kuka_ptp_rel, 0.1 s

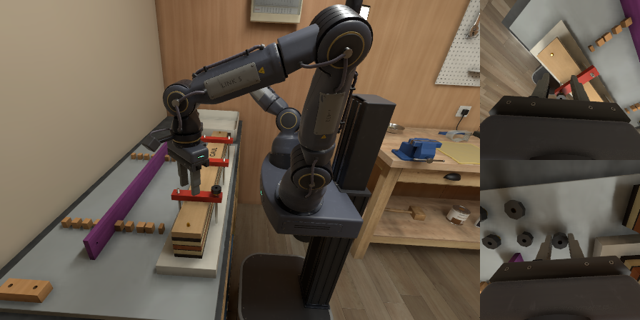R joints 14 49 -14 72 -10 52 74, 547 -405 50, 0 0 -100, -100 0 0, 31. L joints -5 6 -10 106 -21 67 49, 389 297 250, 0 0 -100, 72 -69 0, 42. Torso joints 586. Base. Camera 255 778 590, 2 -88 -47, -100 -4 4

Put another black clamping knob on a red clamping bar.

R: PTP_REL {A1 -1.45, A2 -2.93, A3 0.20, A4 1.61, A5 -0.67, A6 1.66, A7 0.16}
R: GRIP(0.4)
